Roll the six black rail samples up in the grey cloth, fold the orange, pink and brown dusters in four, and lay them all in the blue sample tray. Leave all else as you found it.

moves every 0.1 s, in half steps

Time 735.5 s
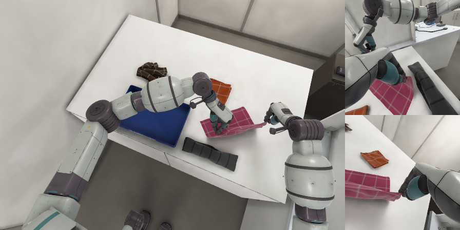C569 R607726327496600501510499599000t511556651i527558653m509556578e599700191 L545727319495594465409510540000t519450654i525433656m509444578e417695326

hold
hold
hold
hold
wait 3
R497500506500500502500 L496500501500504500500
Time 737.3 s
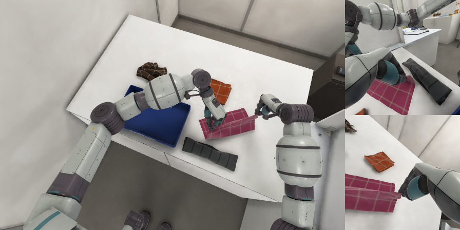C569 R599733340489599491505509599000t511556651i527557653m509556578e594700208 L538733325492593463422517560000t519450654i525433656m509444578e421698325

R487520528495498503500 L490520521498510498500
R489520528495498503500 L490520521498510498500
R489520528495498503500 L490520521498510498500
R491520527495498503500 L492522519498508498500
R492522523496498501500 L493522517498508500500
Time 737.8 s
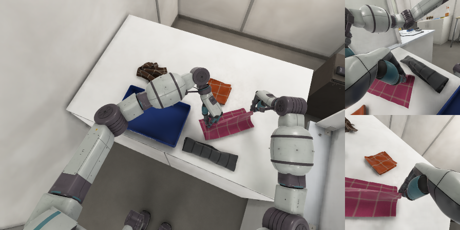C569 R596738347485598487503514599000t511556651i527557653m509556578e589700217 L536738330492592462427520566000t519450654i525433656m509444578e424699323

R492522521496498501500 L495522515500506500500
R495522517496498501500 L495522513500506500500
R495520515 L495520513
R495520515496500501500 L495520513500504500500
R495522515496500501500 L495520513
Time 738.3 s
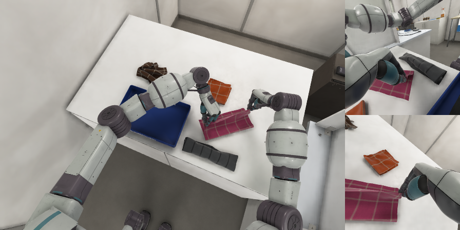C569 R595743351484597483502518598000t511556651i527557653m509556578e585701224 L535743334490592462430521568000t519450654i525433656m509444578e428700322

R495522517496498501500 L496522511
R497522516 L494522513502502500500
R495520517498498502500 L495520513502504500500
R496518511 L496518511
R496514509498498502500 L499514506500502500500
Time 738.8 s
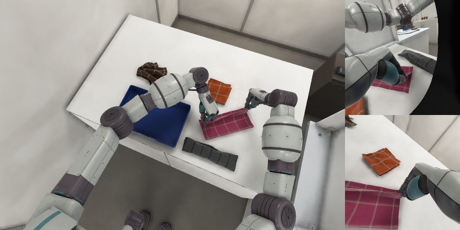C569 R594748354483597480500520598000t511556651i527557653m509556578e581701230 L534749337489592463431520570000t519450654i525433656m509444578e430701321

L499508504
Le502492502
hold
hold
hold
hold
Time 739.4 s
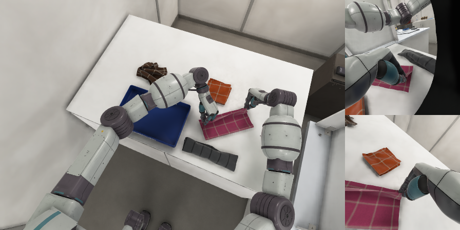C569 R593749355483596480499520598000t511556651i527557653m509556578e580701231 L534749337489592463432520570000t519450654i525433656m509444578e431700321

R500502502 L498502502
R499504504 L497504506
R497508506 L496508509
R495510507 L495510513
R495514507 L495512513
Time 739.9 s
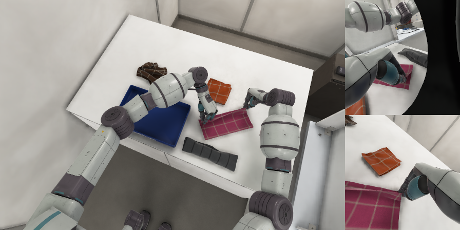C569 R593751356483596480499520598000t511556651i527557653m509556578e579701232 L533751339489592463432521570000t519450654i525433656m509444578e431701321

R494512509 L493512515
R494512509 L493512515
R495510507 L494510513
R497510506 L496508511
R499508504 L497506508
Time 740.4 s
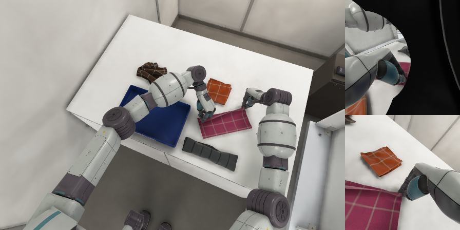C569 R592754358482596480499521598000t511556651i527557653m509556578e577702234 L531753342489592463432521570000t519450654i525433656m509444578e433701320

hold
L500502502
hold
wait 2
Rt511508499i501494498m500499501 Lm500500501
Rt510501500i499502500m500498503 Lt503493497i501508497m500501504
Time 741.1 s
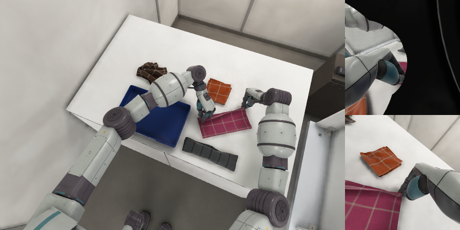C569 R592754358483596480499520598000t512556651i527557653m509556578e577702234 L531754343489592463432520570000t519450654i525433656m509444579e434701320

Rt509487502i498516502m500499504 Lt502506499i499495499m500501507
Rt507477502i496523503m500497510 Lt502515499i498487499m500502510
Rt508476502i496527502m500499512 Lt503516500i499485499m500500508
Rt507484500i497518500 Li498488500m500499505
Rt503494500i498507499m500500503 Lt500505500i499495500m500500503
